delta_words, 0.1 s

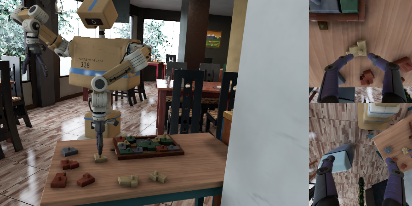R -621 172 1258, 0 100 0, 95 0 -32, 126, tips 0 -74 146, 0 74 147. L -231 480 1028, 0 100 -1, 32 -1 -95, 36, tips 0 27 146, 0 -26 147. Base. Camera 1261, 1 23 97, 100 -5 0

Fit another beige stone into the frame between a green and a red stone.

R right 0 L left 1 down 11 tipaway 0 close 8t500496500i500505500 B500500500
